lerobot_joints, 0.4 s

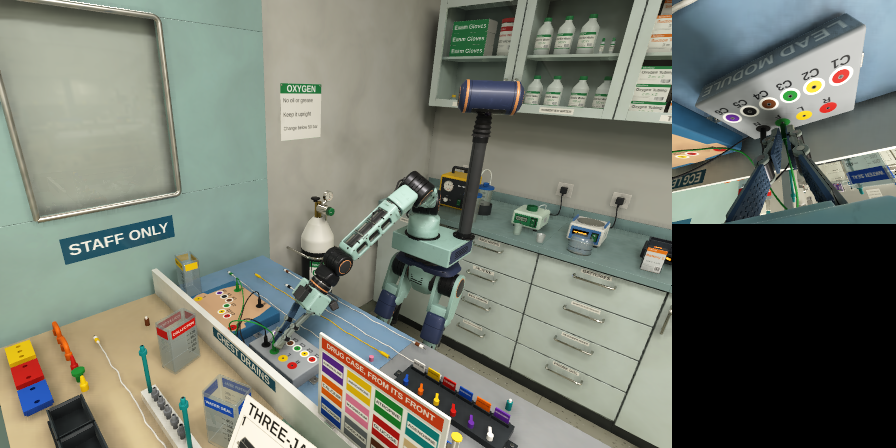R joints -25 63 -33 71 28 14 5, 820 20 927, 64 -19 -75, 22 97 -7, 10. Torso joints 400. Base. Camera 1354 719 1621, -69 -63 -36, -69 72 3
{"j1.pos": -25.3, "j2.pos": 63.5, "j3.pos": -33.3, "j4.pos": 71.0, "j5.pos": 27.7, "j6.pos": 14.3, "j7.pos": 5.2, "grip.pos": 7, "t1.pos": 400.0, "forward.pos": 0.0, "left.pos": 0.0, "turn_left.pos": 0.0}

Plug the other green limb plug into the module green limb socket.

{"j1.pos": -24.4, "j2.pos": 67.8, "j3.pos": -32.6, "j4.pos": 68.3, "j5.pos": 28.0, "j6.pos": 13.5, "j7.pos": 6.2, "grip.pos": 0, "t1.pos": 399.7, "forward.pos": -0.1, "left.pos": 0.1, "turn_left.pos": 0.0}
